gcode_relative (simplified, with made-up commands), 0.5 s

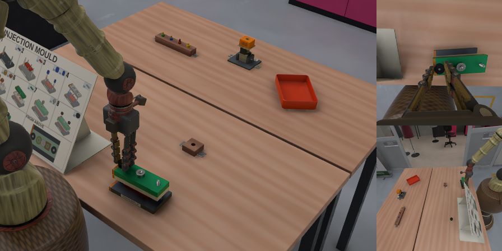R 351 -3 101, 0 -1 -100, 30 -96 1, 29. Base. Camera -245 -981 1100, 52 60 -61, 78 -62 5

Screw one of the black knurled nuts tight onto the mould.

G91 G1 X0.3 Y0.6 Z0.2 A0.0 B0.0 C-1.3 S44.0
